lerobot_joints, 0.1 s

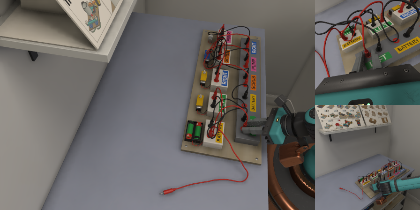R joints -25 -25 139 -59 49 -91, 495 46 62, 68 -39 -62, -50 -87 0, 22. Camera 797 588 852, -1 -63 -78, -100 1 0
{"j1.pos": -25.4, "j2.pos": -24.9, "j3.pos": 138.5, "j4.pos": -59.3, "j5.pos": 49.0, "j6.pos": -90.6, "grip.pos": 20}

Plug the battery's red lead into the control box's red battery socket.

{"j1.pos": -28.8, "j2.pos": -26.7, "j3.pos": 136.6, "j4.pos": -56.4, "j5.pos": 54.4, "j6.pos": -92.1, "grip.pos": 20}
